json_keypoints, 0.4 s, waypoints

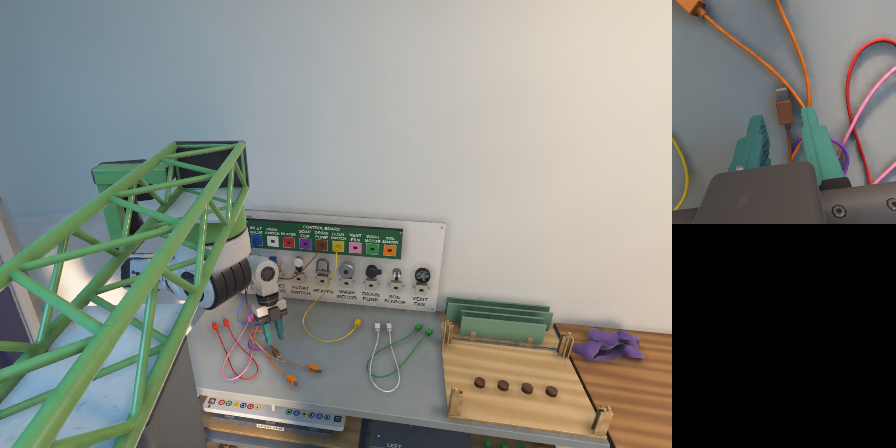R 646 -60 71, -18 -10 -98, -49 87 0, 30. Base. Camera -387 -212 930, 91 -4 -42, -4 -100 0
{"arm": {"points": [667.0, -48.1, 188.2, 657.9, -81.9, 70.8, 633.4, -38.6, 70.8]}, "base": [0.0, 0.0, 0.000]}

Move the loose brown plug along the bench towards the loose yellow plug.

{"arm": {"points": [678.0, -44.8, 136.1, 663.3, -76.9, 19.5, 642.8, -40.6, 19.6]}, "base": [0.1, 0.0, 0.000]}
